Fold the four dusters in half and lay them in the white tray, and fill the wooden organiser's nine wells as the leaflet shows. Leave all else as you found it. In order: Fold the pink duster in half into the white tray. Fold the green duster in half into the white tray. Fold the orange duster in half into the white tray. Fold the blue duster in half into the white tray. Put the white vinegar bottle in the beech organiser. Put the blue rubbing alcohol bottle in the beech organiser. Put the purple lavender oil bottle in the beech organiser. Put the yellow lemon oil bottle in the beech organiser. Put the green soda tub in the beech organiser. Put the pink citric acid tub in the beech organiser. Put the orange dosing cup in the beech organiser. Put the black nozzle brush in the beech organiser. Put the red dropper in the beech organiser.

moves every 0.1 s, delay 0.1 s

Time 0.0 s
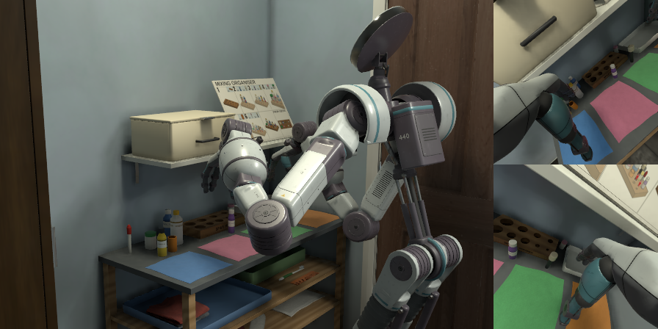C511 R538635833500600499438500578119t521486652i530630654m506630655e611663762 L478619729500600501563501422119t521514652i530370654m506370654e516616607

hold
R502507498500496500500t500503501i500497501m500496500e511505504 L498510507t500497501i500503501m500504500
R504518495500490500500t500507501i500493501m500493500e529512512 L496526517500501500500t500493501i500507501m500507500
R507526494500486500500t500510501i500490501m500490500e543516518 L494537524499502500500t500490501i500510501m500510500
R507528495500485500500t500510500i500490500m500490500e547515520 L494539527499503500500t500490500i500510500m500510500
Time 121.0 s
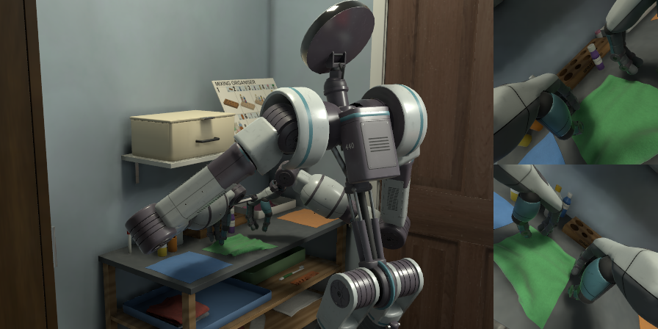C511 R513671782501600499417502556026t521535653i530581655m506581654e637662750 L474673761494600505550507414028t521466653i530418655m506418654e433626635

R488507491 L511500483498504497500
R487507492 L511501483497504497500e495490491
R487507491 L511501484497504497500
R492505495 L507500490
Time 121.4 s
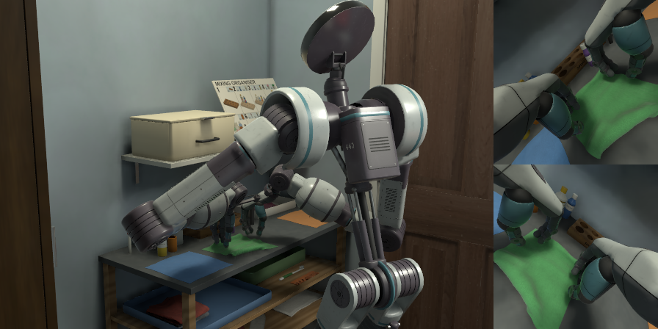C511 R508673778501600499417502556026t521535653i530581655m506581654e633664748 L479673754498600502545502411028t521466653i530418655m506418654e431622630

R497503498
hold
L500500500
hold
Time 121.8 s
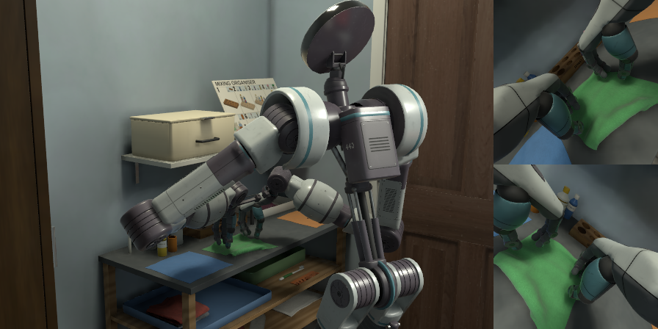C511 R506675777501600499417502556026t521535653i530581655m506581654e631664747 L480673752499600501544501410028t521466653i530418655m506418654e430621629

R500504500 L500503500
R500509500 L500507500
R500512500 L500510500
R500512500 L500510500
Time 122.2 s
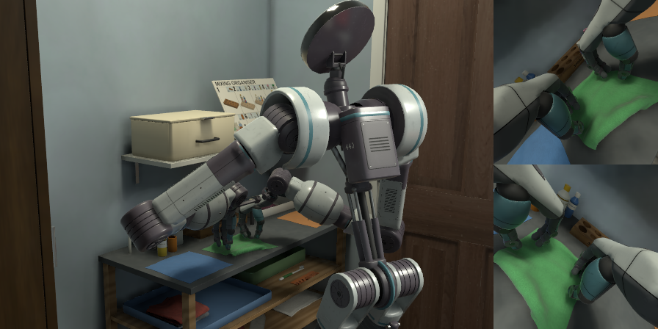C511 R506677777501600499417502556026t521535653i530581655m506581654e632664746 L480675752500600500544501410028t521466653i530418655m506418654e431621629

R500509500 L500507500
hold
hold
hold
hold
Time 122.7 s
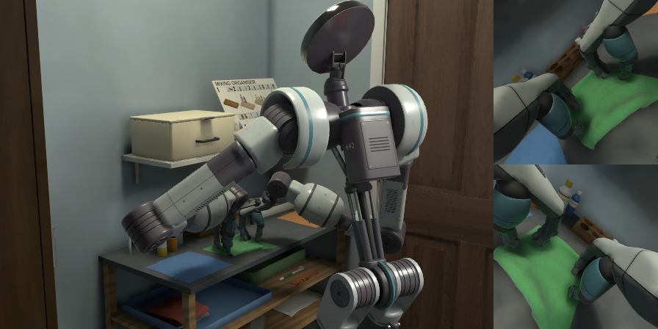C511 R506680777501600499417502556026t521535653i530581655m506581654e633665745 L480677752500600501544501410028t521466653i530418655m506418654e432622628

L500501500
R500502500 L500502500
R500503500 L500503500
R501504500 L500503500
R501504500 L500503500
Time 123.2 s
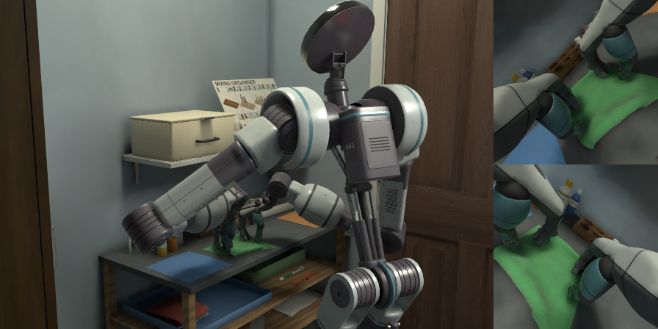C511 R506680777501600499417501556026t521535653i530581655m506581654e633665745 L480678752500600501544501410028t521466653i530418655m506418654e432623628

Ri500501500 L500504500
L500504500
R500504500 Li499500500
hold
Rt501499500
